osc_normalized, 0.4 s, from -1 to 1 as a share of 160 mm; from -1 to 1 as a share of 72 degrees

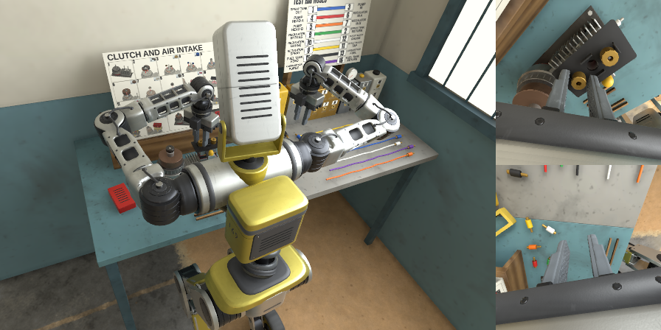R 284 -374 976, 0 0 -100, -97 -26 0, 27. L 382 -26 908, 0 1 -100, -85 -52 0, 26. Base. Camera -481 362 1696, 60 -42 -68, -49 -87 10

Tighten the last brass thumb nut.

[0.000, 0.000, 0.000, 0.000, 0.000, 0.000, 0.52, 0.000, 0.001, 0.010, -0.003, 0.000, 0.245, 0.54, 0.000, 0.000, 0.000]
